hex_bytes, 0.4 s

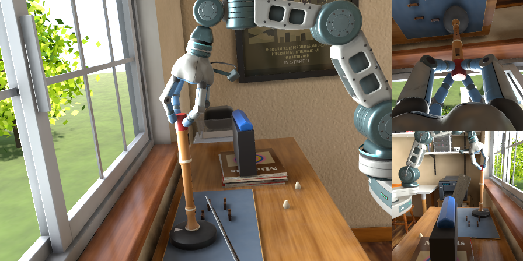R -53 192 912, -34 94 3, -78 -26 -57, 26, tips 0 -20 155, 23 0 156, 0 25 156, -21 0 156. Base. Camera 536, -2 24 97, 100 9 0

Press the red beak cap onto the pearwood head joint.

80D7FA828800800800EE38007DC81D83480083A80083583A7C8800839800800800
